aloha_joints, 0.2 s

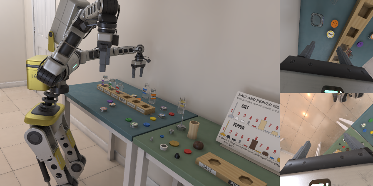R joints 151 -9 107 76 31 101 116, 331 -440 441, 0 0 -100, 0 100 0, 110. L joints 88 66 -75 68 -95 102 -42, 470 497 169, -1 -1 -100, -69 -72 1, 72. Torso joints 426. Base. Camera 440 -1345 644, 3 95 -32, 100 0 10
[1.537, 1.150, -1.312, 1.187, -1.659, 1.787, -0.735, 0.66, 2.638, -0.158, 1.871, 1.334, 0.537, 1.764, 2.029, 1.00, 0.426, 0.000, 0.000, 0.000]

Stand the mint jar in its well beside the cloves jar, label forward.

[1.566, 0.932, -1.338, 0.869, -1.723, 1.749, -0.814, 0.66, 2.640, -0.157, 1.870, 1.330, 0.535, 1.767, 2.029, 1.00, 0.426, 0.000, 0.000, 0.000]
